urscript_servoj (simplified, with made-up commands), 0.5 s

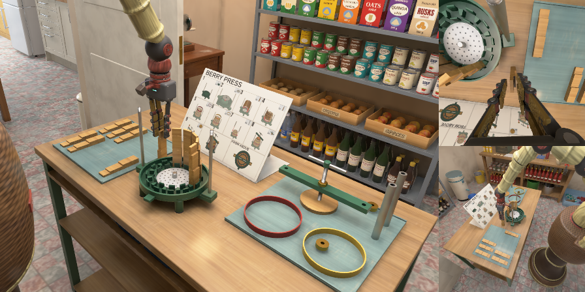R joints -26 44 18 88 0 30 -6, 594 275 137, 0 0 -100, -52 85 0, 22. Torso joints 393. Base. Camera 314 -773 678, 37 79 -48, 91 -40 4
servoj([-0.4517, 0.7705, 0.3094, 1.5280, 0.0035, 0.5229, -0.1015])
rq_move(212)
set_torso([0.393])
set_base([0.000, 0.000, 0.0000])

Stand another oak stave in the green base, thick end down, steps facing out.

servoj([-0.4517, 0.7710, 0.3090, 1.5270, 0.0035, 0.5234, -0.1012])
rq_move(255)
